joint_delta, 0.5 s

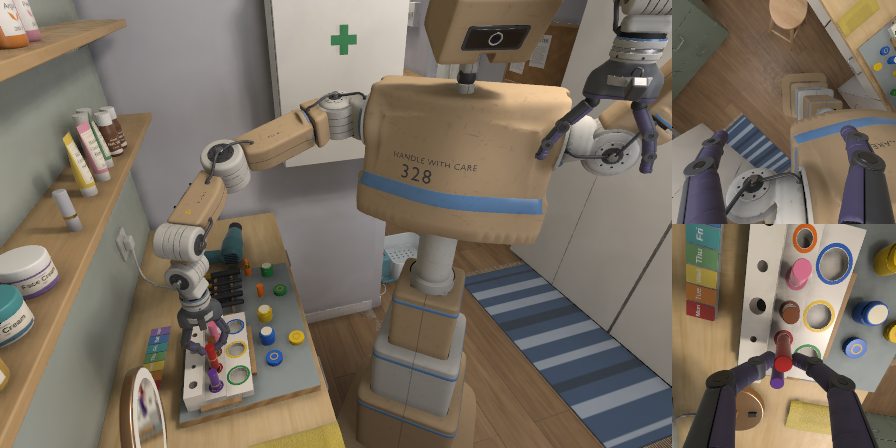R joints 74 42 -100 54 -66 2 -34, 434 -443 910, 0 0 -100, -74 67 0, 15, tips 0 -17 146, 0 15 146. L joints -2 147 71 125 -75 77 -90, 169 227 1387, 0 0 -100, 0 -100 0, 126, tips 0 75 146, 0 -74 147. Torso joints 651. Base. Camera 844 52 1620, -78 -32 -54, -38 93 -1

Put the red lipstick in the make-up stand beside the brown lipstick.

R463462486423540522473505t500497500i500504500 B500500500
